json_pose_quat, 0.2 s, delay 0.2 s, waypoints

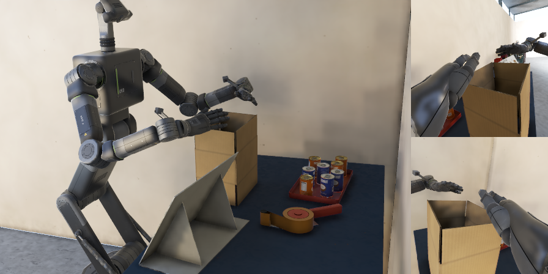R 495 -133 1067, -8 75 -65, 63 54 55, 31, tips 56 104 75, 27 145 95, 4 153 102, -18 145 97, -39 121 88. L 495 202 1065, -8 -75 -66, -63 55 -55, 30, tips 55 -104 74, 27 -143 97, 5 -153 102, -18 -145 98, -39 -121 88. Base. Camera 1248 -1708 1592, -41 86 -30, 91 42 -4
{"right": {"position": [0.495, -0.133, 1.067], "rotation": [0.174, -0.291, -0.861, -0.379], "gripper": 0.031, "thumb": [0.056, 0.104, 0.075], "index": [0.027, 0.145, 0.095], "middle": [0.004, 0.153, 0.102], "ring": [-0.018, 0.145, 0.097], "little": [-0.039, 0.121, 0.088]}, "left": {"position": [0.495, 0.202, 1.065], "rotation": [0.174, 0.291, -0.862, 0.376], "gripper": 0.030, "thumb": [0.055, -0.104, 0.074], "index": [0.027, -0.143, 0.097], "middle": [0.005, -0.153, 0.102], "ring": [-0.018, -0.145, 0.098], "little": [-0.039, -0.121, 0.088]}, "base": [0.000, 0.000, 0.000]}

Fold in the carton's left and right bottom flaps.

{"right": {"position": [0.507, -0.129, 1.037], "rotation": [-0.005, -0.141, -0.903, -0.405], "gripper": 0.030, "thumb": [0.056, 0.103, 0.074], "index": [0.027, 0.146, 0.094], "middle": [0.005, 0.152, 0.103], "ring": [-0.018, 0.145, 0.098], "little": [-0.040, 0.123, 0.085]}, "left": {"position": [0.506, 0.198, 1.035], "rotation": [-0.005, 0.142, -0.905, 0.402], "gripper": 0.029, "index": [0.027, -0.143, 0.098], "middle": [0.005, -0.152, 0.103], "ring": [-0.018, -0.144, 0.098], "little": [-0.040, -0.123, 0.085]}}
